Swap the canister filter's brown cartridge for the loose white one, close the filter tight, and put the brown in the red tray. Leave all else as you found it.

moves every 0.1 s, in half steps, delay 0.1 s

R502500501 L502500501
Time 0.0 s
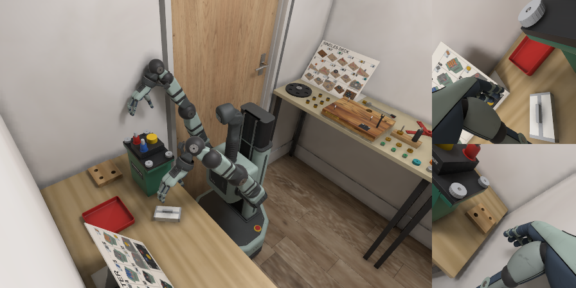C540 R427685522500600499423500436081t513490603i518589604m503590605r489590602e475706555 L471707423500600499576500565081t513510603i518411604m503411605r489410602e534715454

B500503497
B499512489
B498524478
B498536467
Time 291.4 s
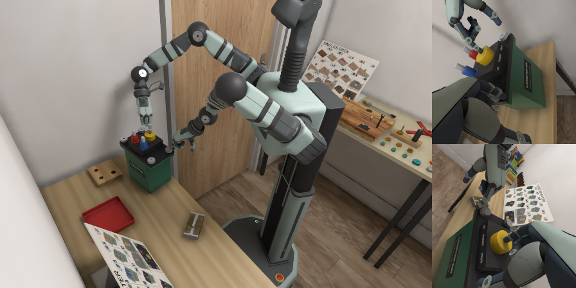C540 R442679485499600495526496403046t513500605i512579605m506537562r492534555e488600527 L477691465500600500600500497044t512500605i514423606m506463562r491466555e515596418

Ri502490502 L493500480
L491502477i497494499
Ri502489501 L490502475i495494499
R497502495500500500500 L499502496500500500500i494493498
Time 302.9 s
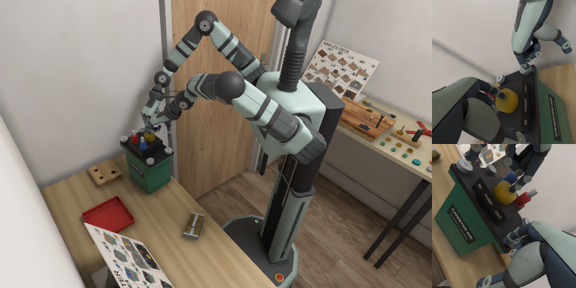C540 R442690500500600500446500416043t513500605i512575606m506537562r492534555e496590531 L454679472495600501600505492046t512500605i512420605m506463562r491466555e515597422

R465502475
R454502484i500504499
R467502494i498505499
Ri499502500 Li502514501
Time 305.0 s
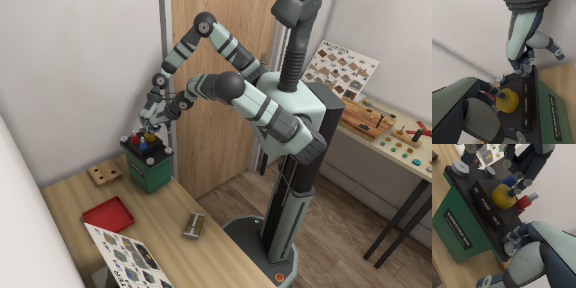C540 R440691497500600500447500415044t513500605i513576606m506537562r492534555e495591528 L453679472495600502600505492045t512500605i513421605m506463562r491466555e515597422

R466500527
R482500537i497499500
R504502540i497496500
R523502533i498494501 Li501513501
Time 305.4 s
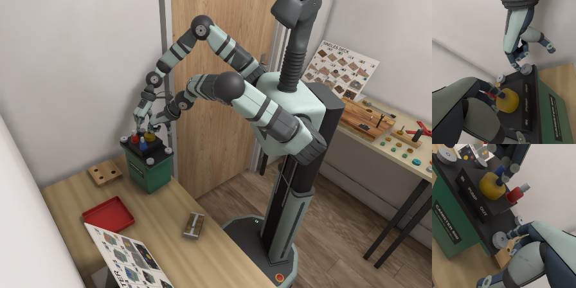C540 R434690500500600500447500415048t512500605i513584605m506537562r492534555e493594530 L453679472495600502600505492045t512500605i513422605m506463562r491466555e515597422

R537500518i500492501
R540500496i503492502
R534502471i503494501 Li502512501
R514500462i502500500
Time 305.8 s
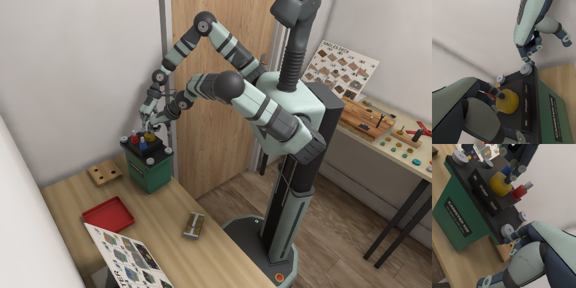C540 R440691504500600500446500416044t512500605i511577605m506537562r492534555e495591532 L453679473495600501600505493045t512500605i512422605m506463562r491466555e515597422

R493500463i501502500
R472502470i500504500
R458502479
R460500488i499504499
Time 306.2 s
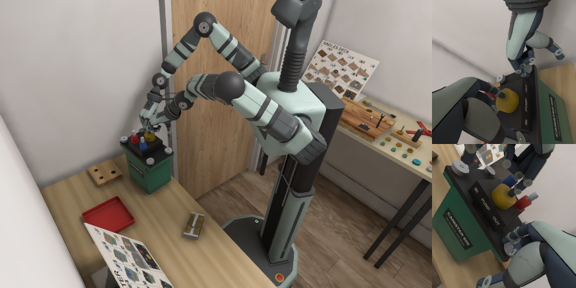C540 R440691496500600500447501415044t512500605i513576606m506537562r492534555e494591528 L453679472495600502600505492045t512500605i513421605m506463562r491466555e515597422

R478500497
hold
Ri500499500
Ri500499500
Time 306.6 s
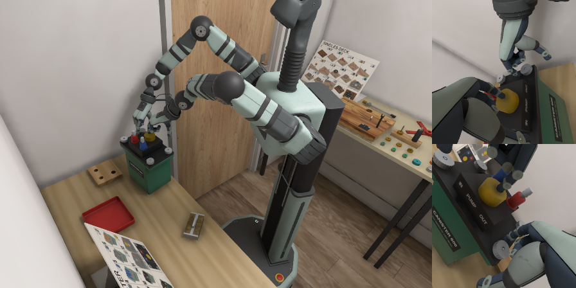C540 R434691495500600500447500415046t512500605i513579605m506537562r492534555e492594527 L453679472495600502600505492045t512500605i513422605m506463562r491466555e515597422

hold
hold
R499500504 Li502513502
R498500508
R498500510
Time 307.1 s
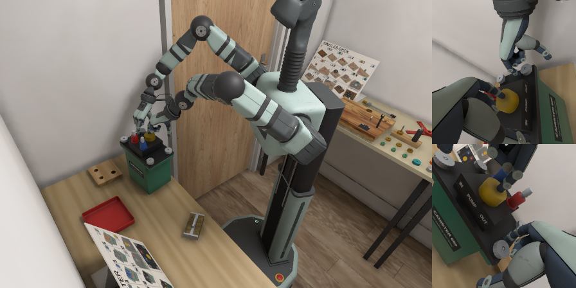C540 R434691496500600500446500416045t513500605i513578605m506537562r492534555e492594527 L453679472495600502600505492045t512500605i513421605m506463562r491466555e515597422

R499502510
R499502510
R499502512
R499500512i500497501 Li501513501
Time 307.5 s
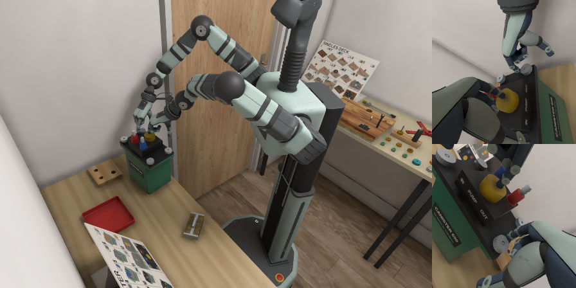C540 R434691498500600500447500415046t513500605i512581605m506537562r492534555e492594529 L453679472495600502600505492045t512500605i513421606m506463562r491466555e515597422

R499500512 Li501513500
R499502514i500494501
R500502515
R503502513i501492502
